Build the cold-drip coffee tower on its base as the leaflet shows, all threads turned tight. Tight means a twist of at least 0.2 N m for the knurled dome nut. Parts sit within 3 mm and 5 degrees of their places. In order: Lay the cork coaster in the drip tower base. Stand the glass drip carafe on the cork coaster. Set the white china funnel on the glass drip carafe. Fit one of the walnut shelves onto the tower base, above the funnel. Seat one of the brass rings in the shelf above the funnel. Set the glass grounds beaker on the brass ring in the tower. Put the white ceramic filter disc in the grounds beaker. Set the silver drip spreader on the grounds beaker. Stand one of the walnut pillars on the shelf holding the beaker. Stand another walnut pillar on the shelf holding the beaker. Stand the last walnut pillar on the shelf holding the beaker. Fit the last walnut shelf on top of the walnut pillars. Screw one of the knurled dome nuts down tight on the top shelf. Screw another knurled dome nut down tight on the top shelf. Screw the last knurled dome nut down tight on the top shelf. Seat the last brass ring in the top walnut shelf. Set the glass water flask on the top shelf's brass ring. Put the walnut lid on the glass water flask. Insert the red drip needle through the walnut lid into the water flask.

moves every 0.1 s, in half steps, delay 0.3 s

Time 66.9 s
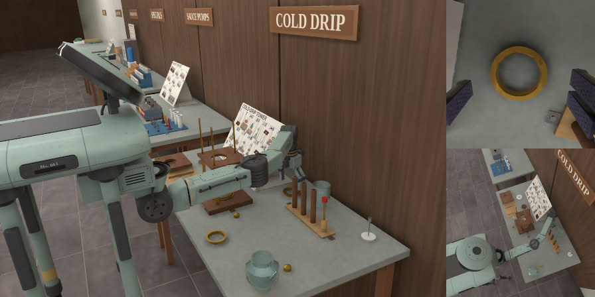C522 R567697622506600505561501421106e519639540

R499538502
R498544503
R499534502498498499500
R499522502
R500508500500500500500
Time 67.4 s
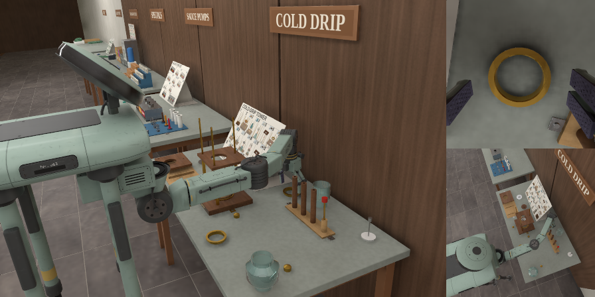C522 R567703623506600505561501421106e519642540

R500500500
hold
hold
R500500500500500500465
hold
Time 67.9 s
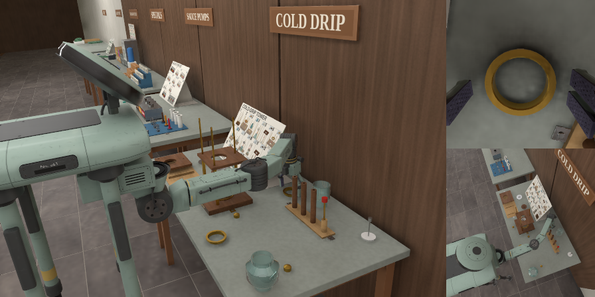C522 R566706623506600505561500421106e519644541

hold
hold
hold
hold
hold
hold
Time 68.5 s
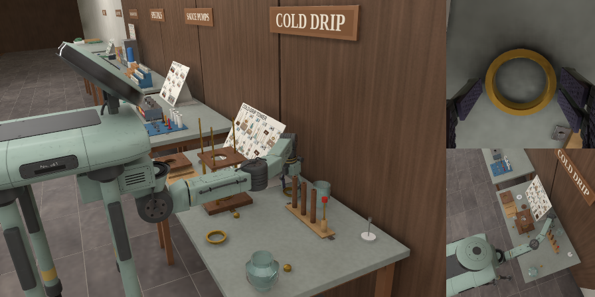C522 R566706623506600505561500421079e519644541

R500488500
R500466500
R502450501
R500450500
R500466500
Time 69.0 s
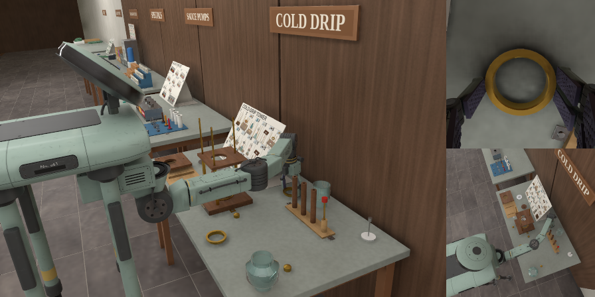C522 R566705623506600505561500421079e519642541

R500484500
R500496500
hold
hold
R488478493500504500500
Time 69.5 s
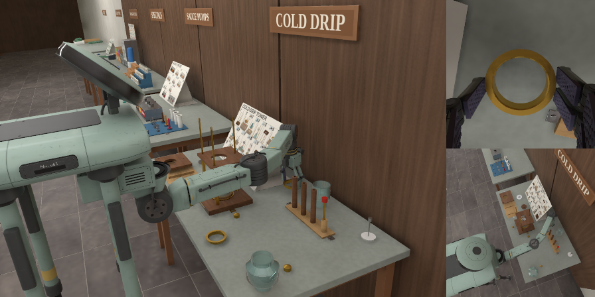C522 R566696623506600505561500421079e519639541

R475454488500508500500
R462430481501510498500e514470458
R449420476500512500500e513466452
R444414473500516500500e510464453
R438410472500518500500e506456460
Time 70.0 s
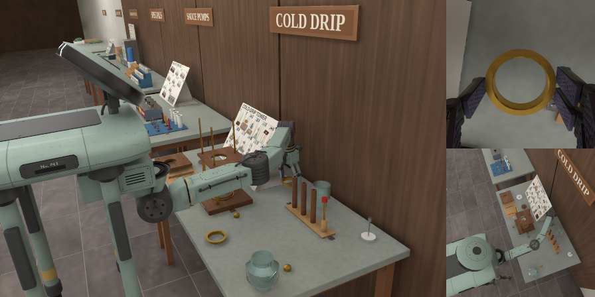C522 R562688621507600505557500418079e521635535

R436412471499518502500
R433414472501518503500
R431414471501518503500
R427416471499518502500
R422422472499518502500
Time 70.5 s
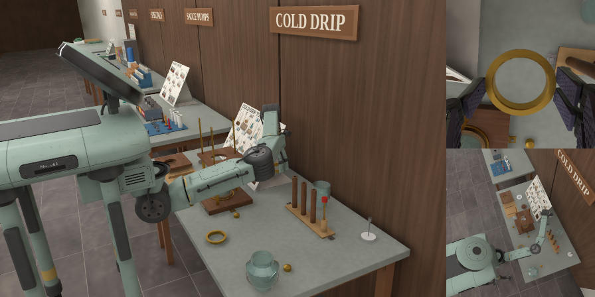C522 R546666613509599505544500410079e522624524

R415434476499518502500
R404450479499520502500
R393466482499520502500
R388482495499520502500
R391494510498520503500
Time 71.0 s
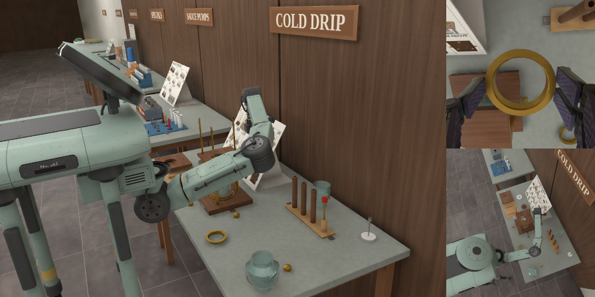C522 R525648607510599504528501404079e520613518

R398502535498522503500e484488553
R406508553499524502500e480492573
R418512562499524502500
R430518555500522500500
R449522538502516501500
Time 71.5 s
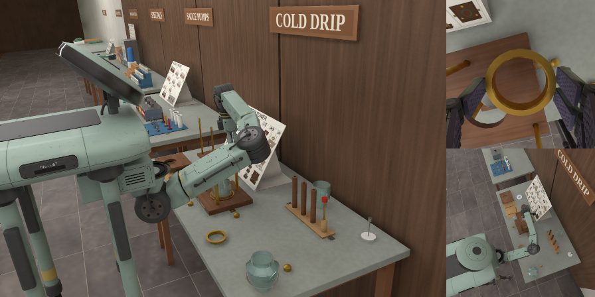C522 R498646612510600501509500400079e516608527

R469524522502510501500
R486516508
hold
hold
hold
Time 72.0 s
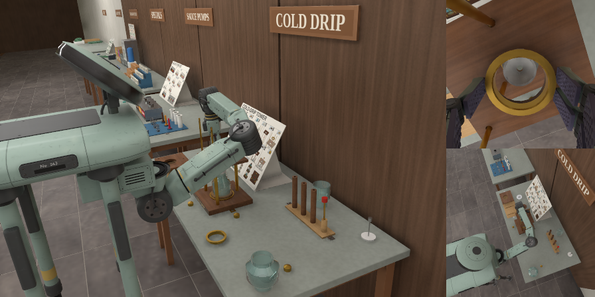C522 R486652620509600499496500400079e513608538

R500502500
R499506502502500501500
R499508502
R500510500
R501512498
R501512498
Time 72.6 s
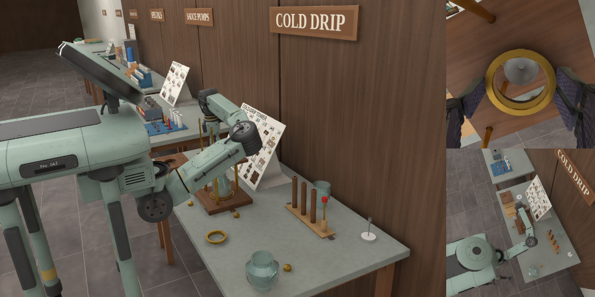C522 R486653621509600500496501400079e513608538

hold
hold
hold
R499502502500500500511
hold
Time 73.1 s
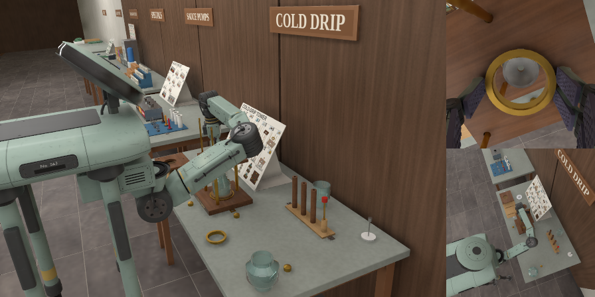C522 R486655620509600500496501400079e514609538

hold
hold
hold
hold
R500486500
R499464502
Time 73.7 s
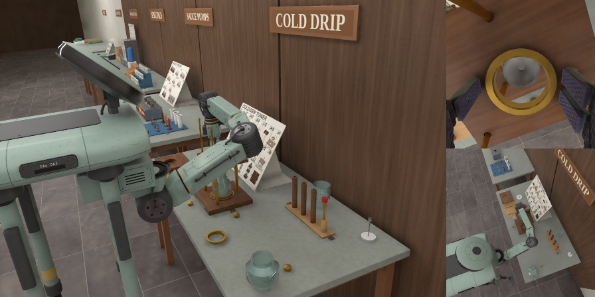C522 R486655621509600500496500400090e513609538

R500444512501498498470
R504432525502494497500
R511434545500492496500
R519446568501488494500
R530468586499484493500
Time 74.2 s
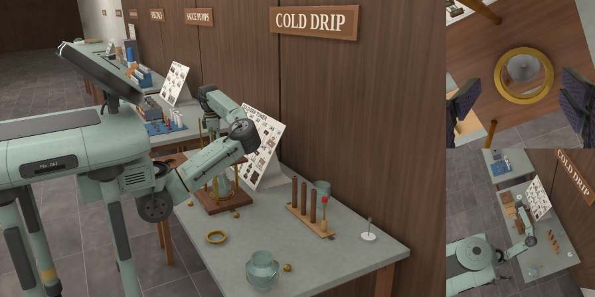C522 R486645623510600501498501400084e510605540

R540486596499480493500
R560504586500478491500
R582516566502476492500
R599522537505476491500
R607524509505476491500
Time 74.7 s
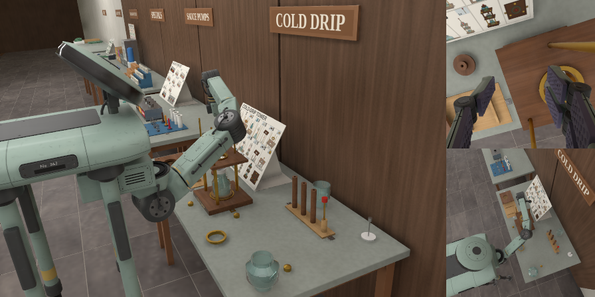C522 R495637644514599502513500401060e498603557

R606526486506476490540
R603528468508476490540
R601528451510474490540
R593528440510474490538
R586528431510474490500
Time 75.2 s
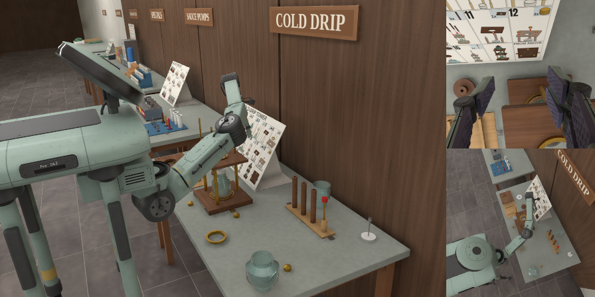C522 R522643645520598509534501406066e504608553

R579528432510476490500e553528397
R578528429511476488500
R579530427511476488500
R577528428510476490500
R578528427510476490500
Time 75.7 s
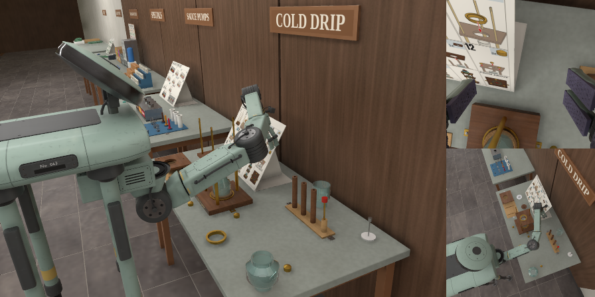C522 R544650628526594524555506417104e519614526

R577528428511476488500
R576528426511476488500
R575528427510476490500
R578530427510474490500
R575532427511474488500
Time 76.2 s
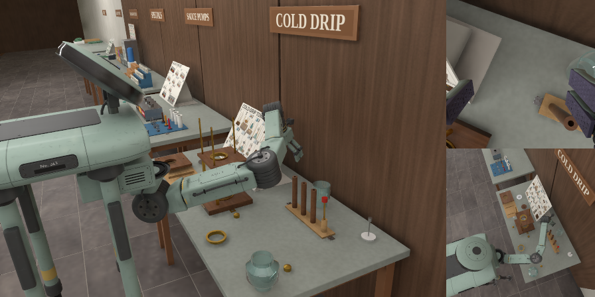C522 R564658609529588539573506432104e524623500

R571536425511476488500
R563542428511476488500
R549546436509476489500
R536546447509480489500
R520540463507486492500
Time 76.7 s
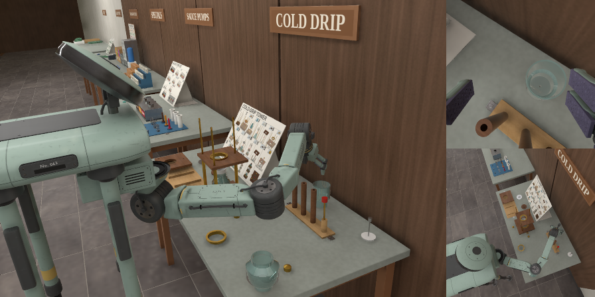C522 R583667590527580554587504451104e523638481

R509528480503492495500
R502514492
hold
hold
R505516512
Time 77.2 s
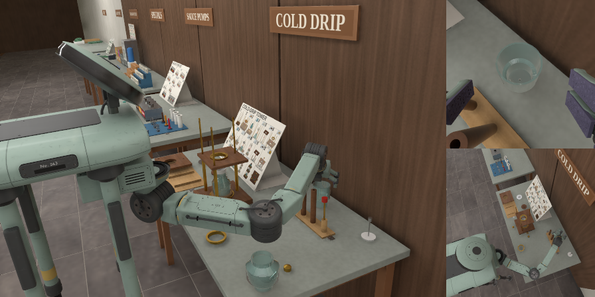C522 R588675581525576560592500462104e521648473

R509532525
R512542532
R511544534
R510542531500500500500
R509540533
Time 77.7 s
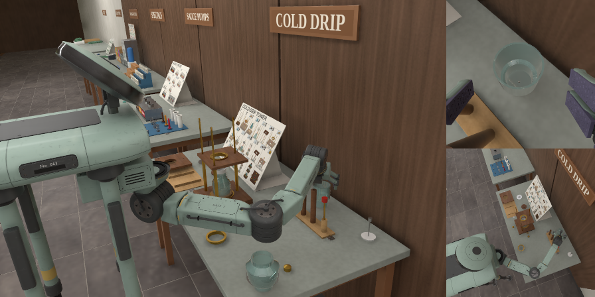C522 R590681586525576560592500462104e522650477

R512538527
R510532524
R506518515
hold
hold
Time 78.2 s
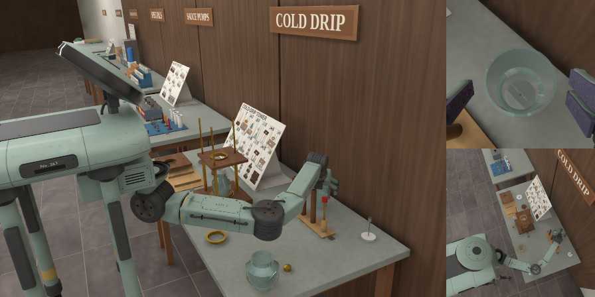C522 R593691593524576560593500462104e523654485

hold
hold
R500500500500500500461
hold
hold
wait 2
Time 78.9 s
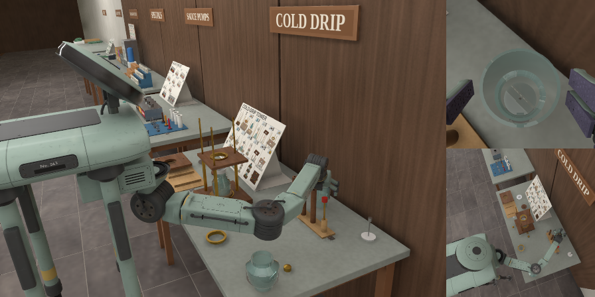C522 R593692594525576560592500462100e523654485

hold
hold
hold
hold
hold
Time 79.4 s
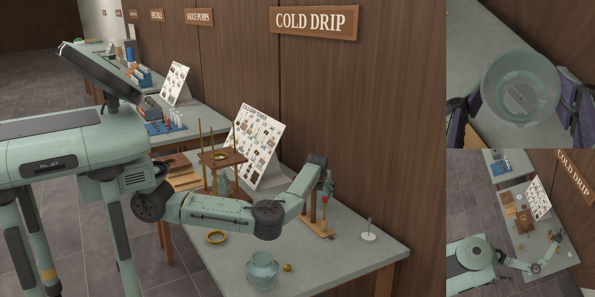C522 R593692594525576560593500462073e523654485

R500488500
R500466500
R498444499
R496434500500502500500
R488424505500506500500
R478416511500512500500
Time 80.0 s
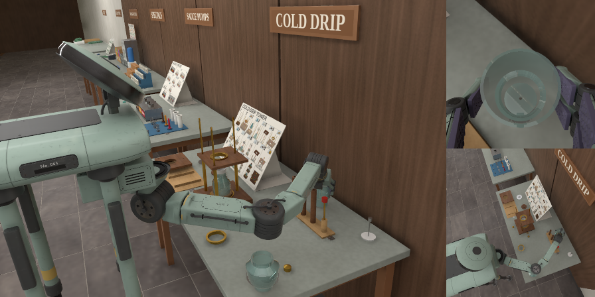C522 R593687594525576560592500462072e524651485

R467408514500518500500e501446498
R457406515500522500500e497444496
R451408518500524500500
R446408518500524500500
R443412516499524502500
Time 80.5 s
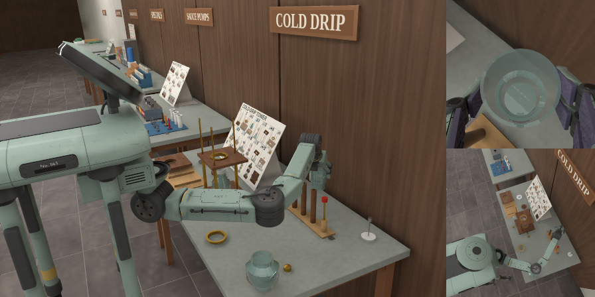C522 R587666596531576557588500452072e524638485

R441414515499526502500
R437414515499526502500
R435414514497526501500
R439420512497526501500
R444428510497522501500e488448534
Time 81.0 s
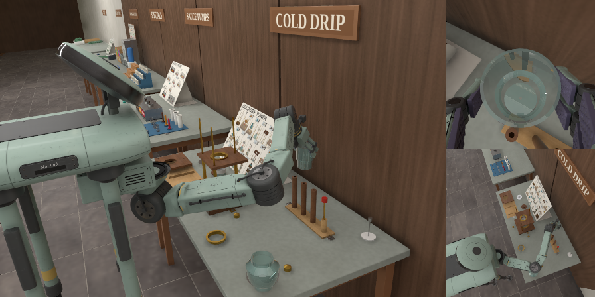C522 R573643600543577548575500433072e522619488

R453440510498518503500e496472537
R467458507498514503500e499488534
R482476504499510502500
R493488501
R498494499
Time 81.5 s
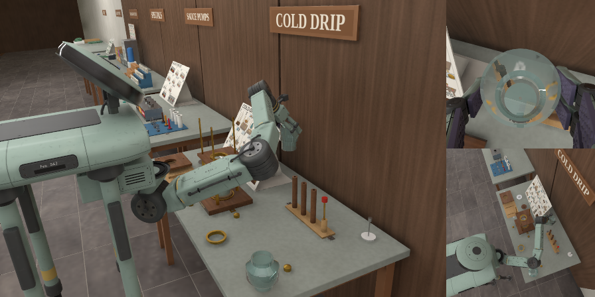C522 R558624603550578537560500420072e519608496

hold
hold
B497502500
B489506500
B476512500
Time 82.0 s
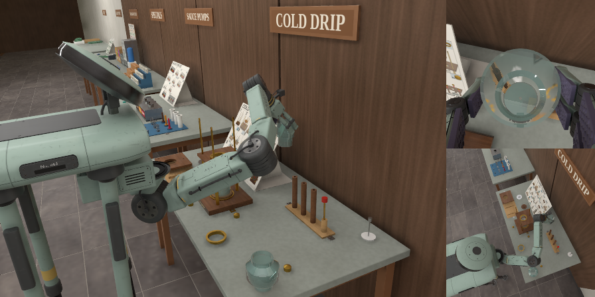C522 R556622603551578535557500418072e519607497

B463518500
B453523500
B446527500
B445528500
B444528500
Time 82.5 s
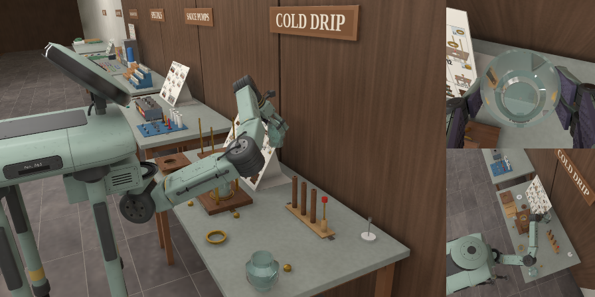C522 R541622604551579535557500418072e503607498

B447527500
B455523500
B464518500
B475512500
B488506501
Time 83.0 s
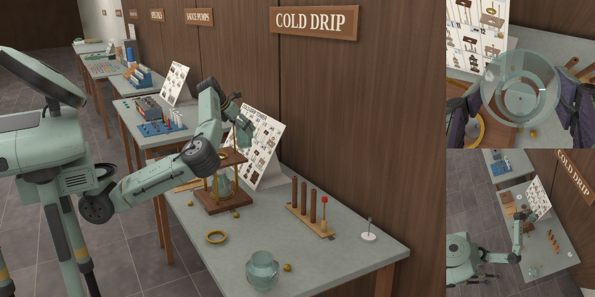C522 R510622606551578535557500418072e472607501

hold
R504504500
hold
hold
hold
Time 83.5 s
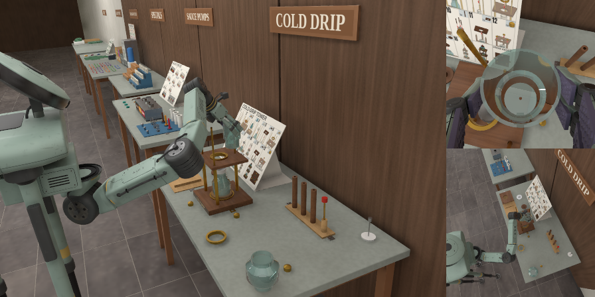C522 R503623607551579535557500418072e465607501

hold
hold
R484500516500506500500e504506525
R467504534501514498500e507510550
R451514551501520498500e503504561
R448526549502520497500
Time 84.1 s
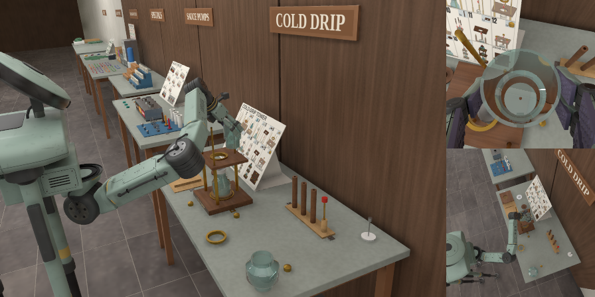C522 R502622607551578535557500418072e465607503

R448536540503518495500
R452546528504516497500
R464546519503512499500
R480536507503506499500
R492520502
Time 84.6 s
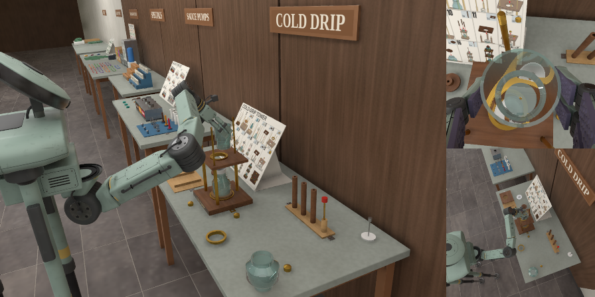C522 R490629618558576528543500410072e465607516

hold
R500500500
hold
hold
R500502500497502501500
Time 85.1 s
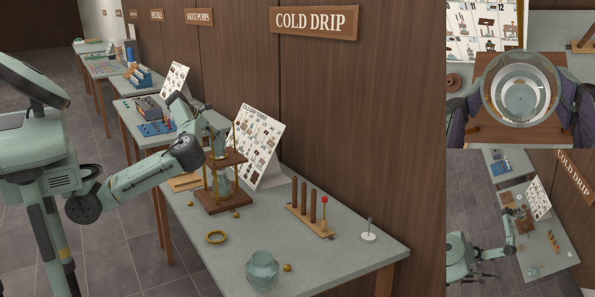C522 R486635620560576526539501408072e466609517

R499508502
R499510502
R500510500
R500510500
R500510500
R500508500
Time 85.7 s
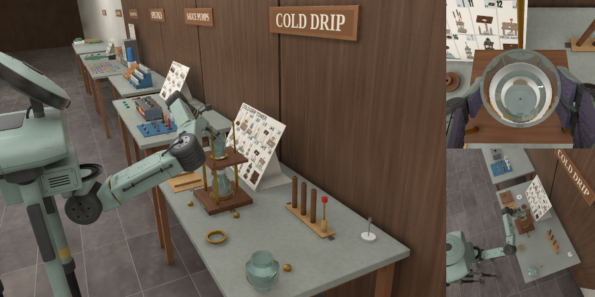C522 R486637620560576525538500408072e466609518

hold
hold
hold
R498518499
R498536499498500499500
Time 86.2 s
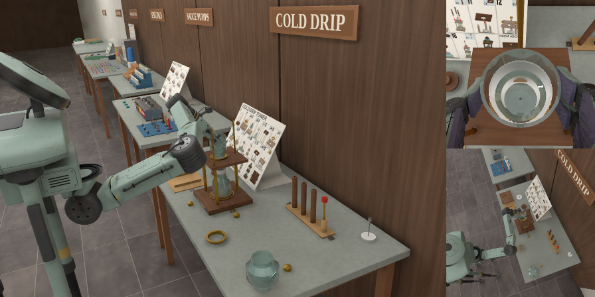C522 R486639620560576525538500407072e466610518

R500542500
R500532500
R498518499
hold
hold
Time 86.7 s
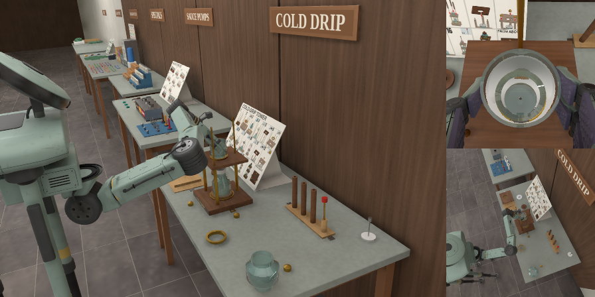C522 R486647620560576524538500407072e467613518

R500502500500500500512
hold
hold
hold
R498496499
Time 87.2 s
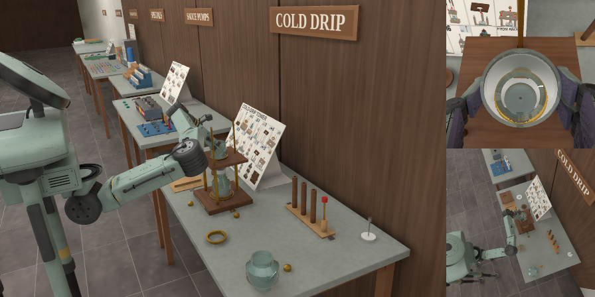C522 R486647620560576525538500408080e467614518

R487482495
R473464487
R463452484
R463450484499500502500
R470450488498500503500
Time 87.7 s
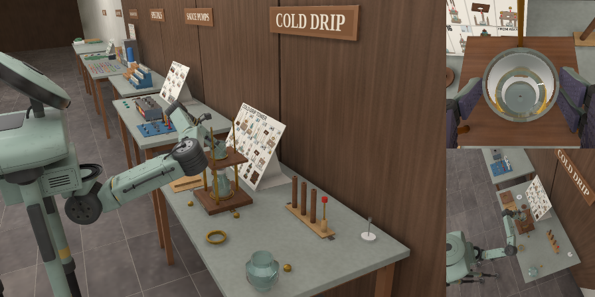C522 R483644619560576525538500408085e467611517

R483450493496502507460
R514460503495504513460
R543476513492508518460
R565492516490508522460
R575500510489508524500
